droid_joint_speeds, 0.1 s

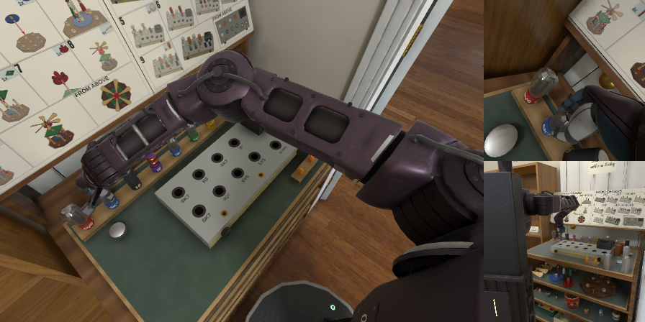R joints 92 26 -124 68 65 -39 68, 658 -170 72, 0 0 -100, 100 -6 0, 24, tips 13 20 105, 20 56 106, 5 57 106, -8 34 56, -18 33 50. Torso joints 684. Base. Camera 255 -15 614, 17 -54 -83, -96 -29 -1

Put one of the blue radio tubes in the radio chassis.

[0.00, 0.00, 0.00, 0.00, 0.00, 0.00, 0.00, 0.89, 0.010, 0.023, -0.008, 0.001, 0.029, -0.009, 0.000, -0.016, -0.007, 0.000, 0.000, 0.000, 0.000, 0.000, 0.000, 0.000, 0.000, 0.000, 0.00]
